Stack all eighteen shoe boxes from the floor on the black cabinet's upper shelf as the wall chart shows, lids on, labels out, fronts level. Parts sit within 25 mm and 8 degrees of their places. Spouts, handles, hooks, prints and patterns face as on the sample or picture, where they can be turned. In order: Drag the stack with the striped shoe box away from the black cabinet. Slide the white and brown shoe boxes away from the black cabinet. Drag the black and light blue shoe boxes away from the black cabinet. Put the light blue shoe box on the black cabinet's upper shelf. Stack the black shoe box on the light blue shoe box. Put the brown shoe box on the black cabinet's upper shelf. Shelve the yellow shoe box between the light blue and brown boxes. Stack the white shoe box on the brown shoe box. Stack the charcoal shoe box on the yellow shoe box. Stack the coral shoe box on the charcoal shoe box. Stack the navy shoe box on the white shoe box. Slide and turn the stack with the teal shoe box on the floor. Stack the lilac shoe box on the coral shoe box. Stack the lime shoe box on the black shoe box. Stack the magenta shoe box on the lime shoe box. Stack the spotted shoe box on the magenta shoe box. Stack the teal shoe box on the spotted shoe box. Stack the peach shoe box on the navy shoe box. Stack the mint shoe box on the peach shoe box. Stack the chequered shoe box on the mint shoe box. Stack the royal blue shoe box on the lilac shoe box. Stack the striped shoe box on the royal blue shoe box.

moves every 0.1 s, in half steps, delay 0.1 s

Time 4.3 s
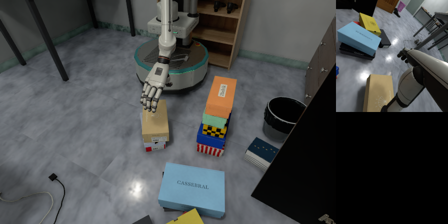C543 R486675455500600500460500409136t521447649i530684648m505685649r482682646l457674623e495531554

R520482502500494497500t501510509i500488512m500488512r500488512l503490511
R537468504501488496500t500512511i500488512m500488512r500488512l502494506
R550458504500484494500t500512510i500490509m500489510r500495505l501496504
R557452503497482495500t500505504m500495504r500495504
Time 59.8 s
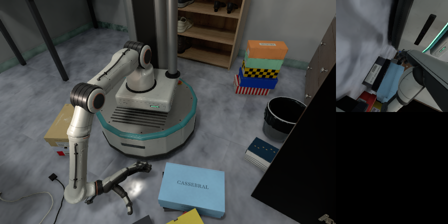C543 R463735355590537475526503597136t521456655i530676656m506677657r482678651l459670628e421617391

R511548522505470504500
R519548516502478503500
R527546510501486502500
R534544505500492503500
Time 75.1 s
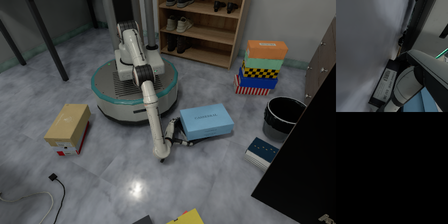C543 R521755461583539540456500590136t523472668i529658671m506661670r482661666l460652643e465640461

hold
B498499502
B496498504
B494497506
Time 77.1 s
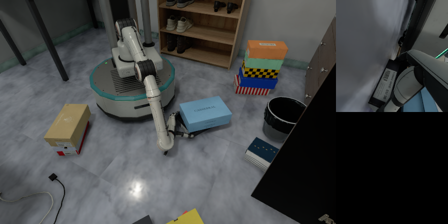C543 R522755477580539546450500587136t523472668i530658671m506661670r482661667l460652643e466640473

B489502509
B490502509
B490502509
B491502509
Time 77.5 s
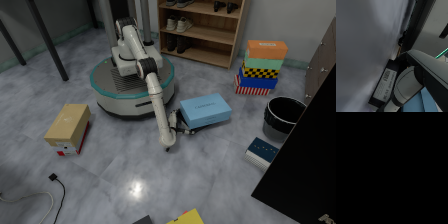C543 R524755484578539548448500585136t523472668i530658671m506661670r482661667l460652643e468640479

B491501508
B492501507
B493501506
B494501505
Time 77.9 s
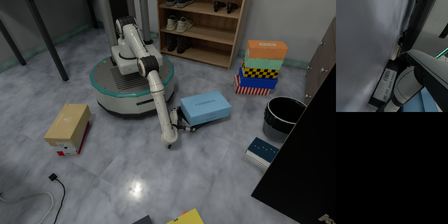C543 R525755490577539550446500584136t523472668i530658671m506661670r482661667l460652643e470640484

B496501504
B498501503
hold
B499500501
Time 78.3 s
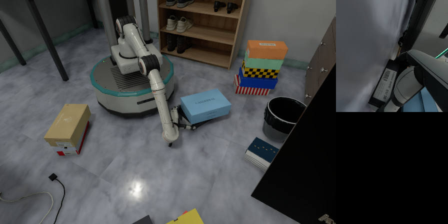C543 R525755493576539551444500583136t523472668i530658671m506661670r482661667l460652643e470640486

B498500501
B496500503
B495501504
B494501505
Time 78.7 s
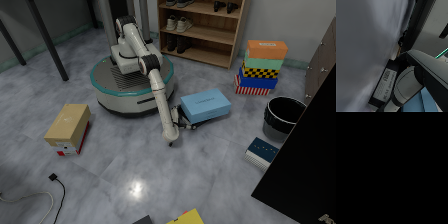C543 R526755495576539551444500583136t523472668i530657671m506661670r482661667l460652643e471640487

B493501507
B491501508
Rt498525506i500481505r502490503 B490502508
B490502508
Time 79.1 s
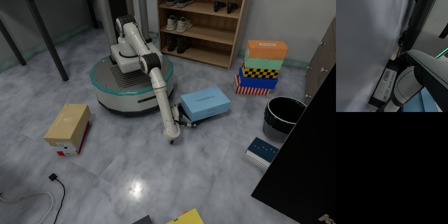C543 R526755500575539553442500582136t523472668i530657671m506661670r482661667l460652643e471640491

B490502509
Ri500481506r501492503 B490502509
B490502509
B491501509
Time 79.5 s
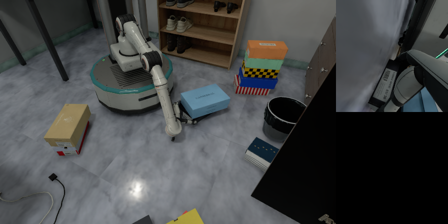C543 R527755507574539555440500580136t523472668i530657671m506661670r482660667l460652643e473640497

B491501508
B492501507
B493501506
B495501505
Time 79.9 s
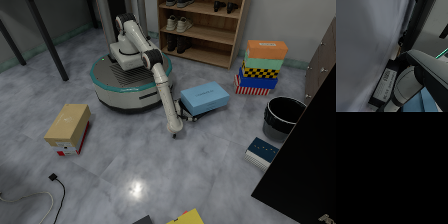C543 R528755513573539557438500579136t523472668i529658671m505661670r482661667l460652643e474640502

B496501504
hold
B499500501
B499500501
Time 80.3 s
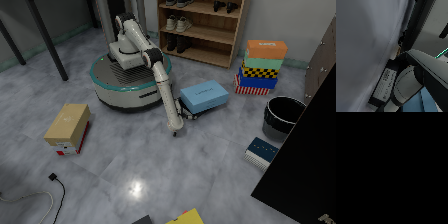C543 R528755516572539557438500578136t523472668i529658671m505661670r482661667l460652643e474640504

B498501502
B496501503
B494501505
B493501506
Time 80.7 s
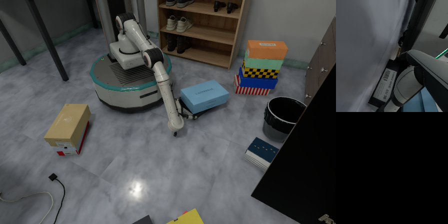C543 R529755517572539558437500578136t523472668i529658671m505661670r482661667l460652643e474640505

B493501507
B492501507
B491502508
B490502509
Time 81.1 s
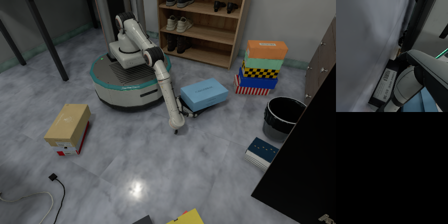C543 R529755523570539559436500576136t523472668i529658671m505661670r482661667l460652643e475640509

B490502509
B490501509
B490502509
B491502509
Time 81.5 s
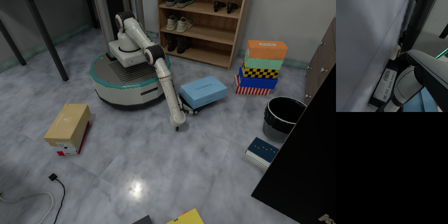C543 R529755530569539561433500575136t523472668i529658671m505661670r482661667l460652643e476640515

Rt496525506i500480506r502492503 B491502508
B492501507
B494501505
B496501504
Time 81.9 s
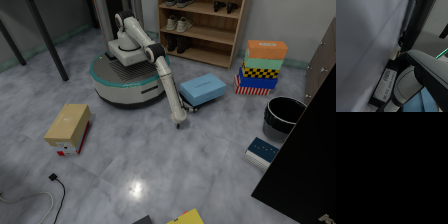C543 R529755536567539563432500573136t523472668i529658671m505661670r482661666l460652643e476640520

B497500503
hold
B499500501
B498501502
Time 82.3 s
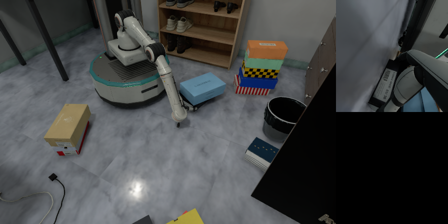C543 R529755538567539563431500572136t523472668i529658671m505661670r482661666l460652643e476640522

B497501503
B496501503
B494501505
B493501506
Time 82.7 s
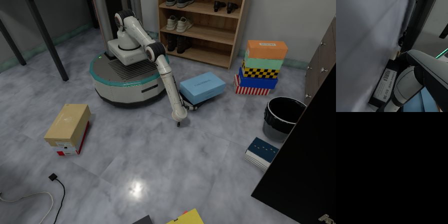C543 R529755540566539564430500572136t523472668i529658671m505661670r482661666l460652643e477640524

B492501507
B491501508
B490502509
B490502509
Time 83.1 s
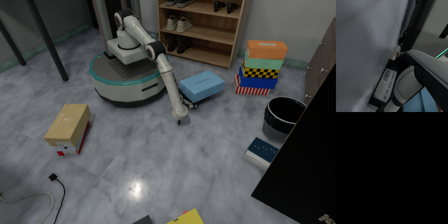C543 R529755546565539565429500570136t523472668i529658671m505661670r482661666l460652643e477640528

B490502509
B490501509
B490502509
B491502508
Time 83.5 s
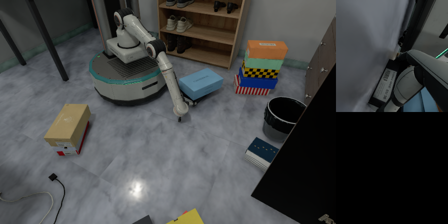C543 R529755553563539567427500568136t523472668i529658671m505661670r482661666l460652643e477640534

B492502508
B493501507
B493501506
B495500504
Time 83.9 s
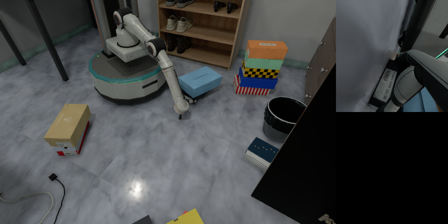C543 R529755559561539569425500567136t523472668i529658671m505661670r482661666l460652643e477640539

B497500503
hold
hold
B498501501
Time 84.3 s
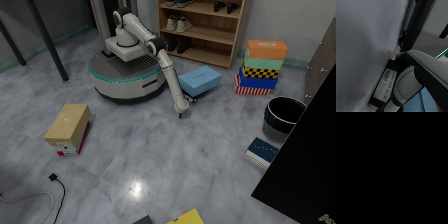C543 R528755562561539569425500566136t523472668i529658671m505661670r482661666l460652643e477640541

Ri500479506r502493502 B497501503
B495501504
B494501505
B493501506
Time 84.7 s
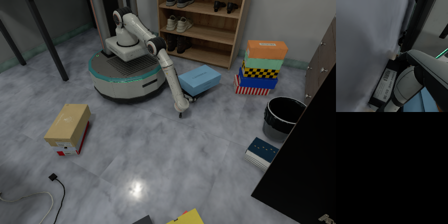C543 R528755564560539570424500565136t523472668i529658671m505661669r482661666l460652643e477640542

B492501507
B491501508
B490502509
B490502509
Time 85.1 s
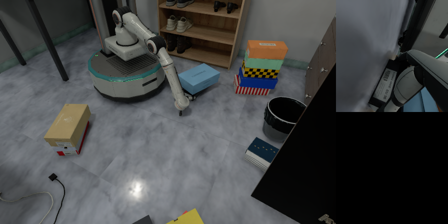C543 R527755569559539571423500564136t523472668i529658671m505661669r482661666l460652643e477640547

Rr502494502 B490502509
B490502509
B490502509
B491501508
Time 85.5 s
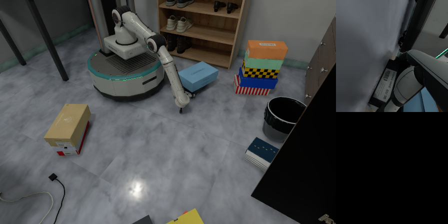C543 R527755576557539572421500562136t523472668i529658671m505661669r483661666l460652643e477640552

B492501507
B493501506
B494501506
B496501504
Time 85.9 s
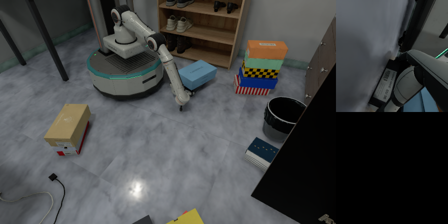C543 R526755582555539574420500560136t523472668i529658671m505661669r483661666l460652643e476640557

B497501502
hold
B499500501
B498500502
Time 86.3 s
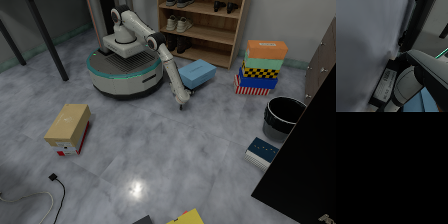C543 R525755584554539574419500559136t523472668i529658671m505661669r483661666l460652643e476640559

B496500504
B495501505
B493501506
B492502507
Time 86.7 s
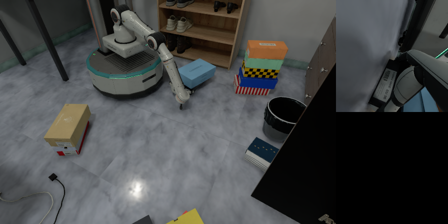C543 R525755587554539575419500558136t523472668i529658671m505661669r483661666l460652643e476640561

B491502508
B491502509
Rt498525506m500494501r501494502 B490501509
B490501509
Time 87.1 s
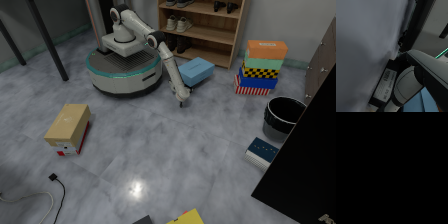C543 R524755593552539576417500556136t523472668i529658671m505661669r483661666l460652643e475640566

B490502508
B491502508
B492501507
B493501506
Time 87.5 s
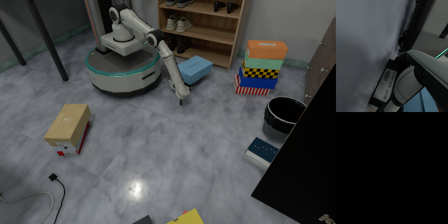C543 R522755600550539577416500554136t523472668i529658671m506661669r482661666l460652643e474640571

B495501505
B496501504
hold
hold
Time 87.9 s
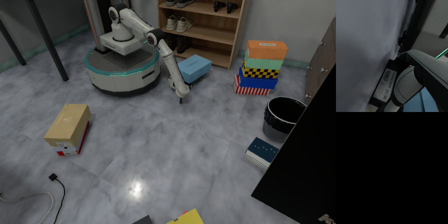C543 R521755603549539578415500553136t523472668i529658671m506661669r482661666l460652643e474640574

hold
R501498494500506500500
R499498487500514500500
R501498477501524498500
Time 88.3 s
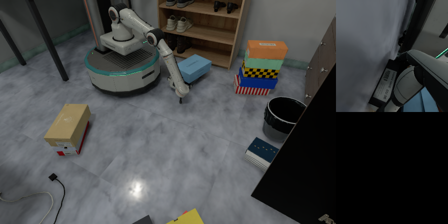C543 R521755603550540577416500554136t522472668i529658671m506661669r482661666l460652643e474639574

R502498470501532498500
R506498466500536500500
R510498461498538499500
R515498459498540499500
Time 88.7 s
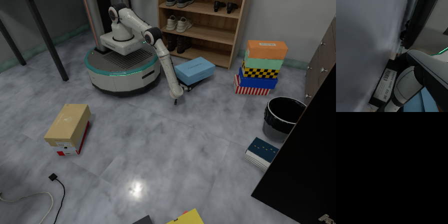C543 R522755598564539566429500570136t522472668i530658671m506661669r483661666l460652643e470635568

R520498458501542498500
R524498460501542498500
R528498460498540499500t500524506r500494502
R533498460498540499500
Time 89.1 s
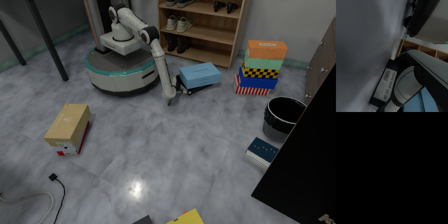C543 R527755588581539544452500588136t522472668i530658671m506661669r483662666l460652643e466631563

R533498460498540499500
R534498460499540497500
R539500460501540498500
R542500463501540498500
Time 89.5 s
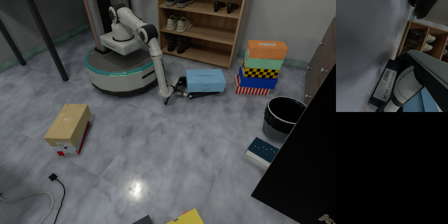C543 R535755578590540519479501598136t524472668i529658671m506661669r482661666l460652643e464627561

R544498464498540499500
R546498468498540499500
R549498471499538497500
R550498476499540497500
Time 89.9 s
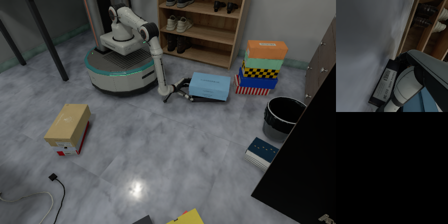C543 R544755569591540492508501600136t524472668i529658671m506661669r482661666l460652643e466625562

R548498479501538498500
R548498486501538498500t497524506i500478506r501495502
R548498490499538497500
R544498499499536497500
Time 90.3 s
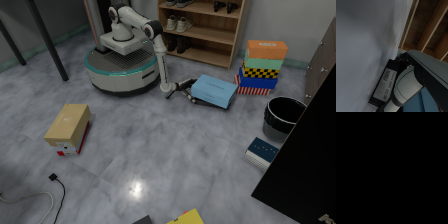C543 R555755563585540466537500593136t523472668i530658671m506661669r482661666l460652643e473624569

R540498504499534497500
R535498510498534499500
R528498516498532499500
R523498523499532497500
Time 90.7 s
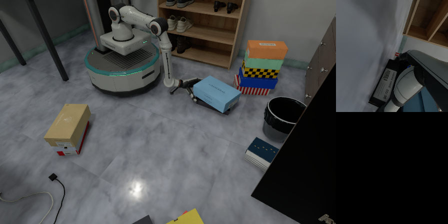C543 R563755562574540445560500580136t523472668i529658671m506661669r482661666l460652643e481623580

R517498527498532499500
R511498531498532499500
R506498533498532499500
R497498538498532499500
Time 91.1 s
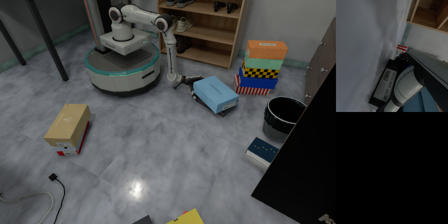C543 R566755566559540429577500564136t523472668i530658671m506661669r482662666l460652643e489623594

R490498539498530499500
R484498539498530499500
R480498537498526499500
R482498532498520499500
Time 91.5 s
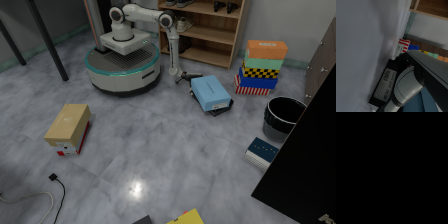C543 R563755572541540418589500545136t522472668i530658671m506661669r482662665l460652643e494623611

R485498524498516499500
R490498513
Rt500523506m499493502
hold
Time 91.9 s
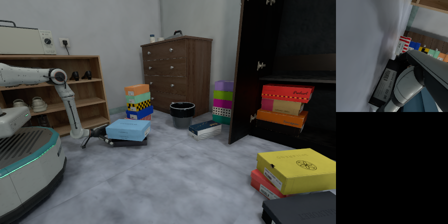C518 R387646533592539499501500600136t523472668i530658671m506661669r482662665l460652643e324513488

hold
Rt499513505i500489504m500497501r500497501
Rt499500500i500500501m500500499r500501500
Rt499500499i500501499m500501499r500501499l500501499
Rt502499499i500500499m500502498r500502499l500502499
Rt501499499i500500499m500502498r500502498l500503498
Rt500498499i500501499m500502498r500502498l500503498
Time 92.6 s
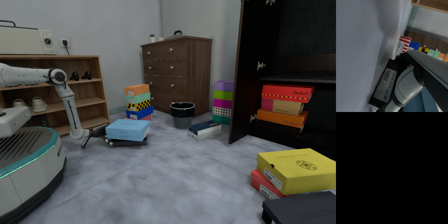C518 R386646533592539499501500600136t523470667i529661669m506663668r482664664l460653642e323514488

Rt497492495i500509492m500509493r501508493l500510492
Rt496487489i500517485m500512490r501511489l498519483
Rt494492488i500514488m500510492r500511490
Rt499498493i500506495
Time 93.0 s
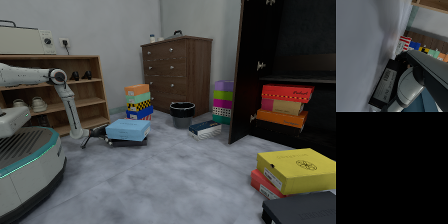C518 R386646533592539499501500600136t522460661i530671661m506672661r483672657l459665632e323514488

hold
Rt504498498
R498498502t504497497l500501499
R494498502t503496496
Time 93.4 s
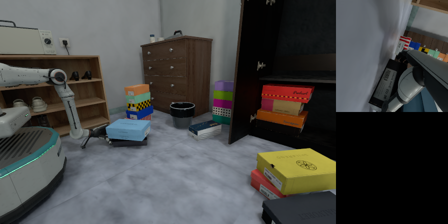C518 R386646533592539499501500600136t519459656i530677656m506677657r482678651l458672625e323514488

R486496499t502497498
R478494499t501497498
R468494498t501498499
R460494500
